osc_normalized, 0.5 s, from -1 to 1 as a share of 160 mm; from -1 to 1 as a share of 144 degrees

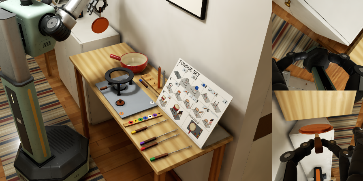R 589 -7 313, -2 12 -99, -93 35 6, 8, tips 0 -13 144, 23 81 144, 0 12 146, -23 79 145. L 494 426 203, 23 -23 -94, 21 -94 28, 40, tips 0 30 129, 23 -102 129, 0 -28 131, -23 -99 132. Base. Camera -823 -1572 1135, 61 53 -59, 65 -76 -1

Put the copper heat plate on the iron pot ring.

[0.001, 0.008, 0.001, 0.000, 0.000, 0.000, 1.00, 0.000, 0.000, 0.000, 0.000, 0.000, 0.000, 0.000, 0.000, 0.000, 0.000, 0.000, 0.000, 0.000, 0.008, -0.003, -0.001, 0.000, 0.000, 0.36, 0.000, 0.000, 0.000, 0.000, 0.000, 0.000, 0.000, 0.000, 0.000, 0.000, 0.000, 0.000, -0.046, -0.173, -0.010]
